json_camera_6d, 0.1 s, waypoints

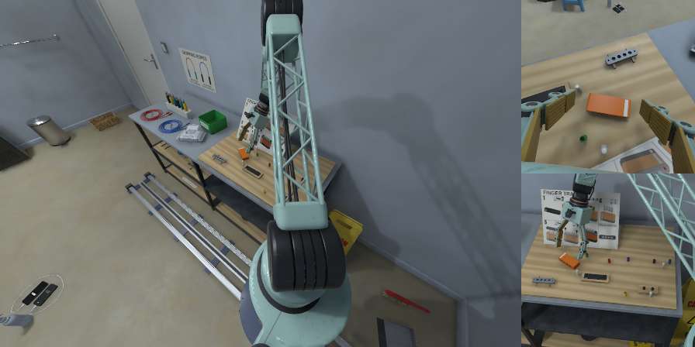R -110 -192 1167, -46 74 49, -41 -67 62, 136. Base. Camera 860, 0 -66 -75
{"arm": {"position": [-0.110, -0.192, 1.167], "rotation": [-0.789, -0.084, -0.609, -0.409, -0.669, 0.621], "gripper": 0.136}, "base": [0.000, 0.000, 0.000]}

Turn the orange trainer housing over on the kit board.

{"arm": {"position": [-0.114, -0.194, 1.171], "rotation": [-0.789, -0.113, -0.604, -0.369, -0.699, 0.612], "gripper": 0.136}, "base": [0.000, 0.000, 0.000]}
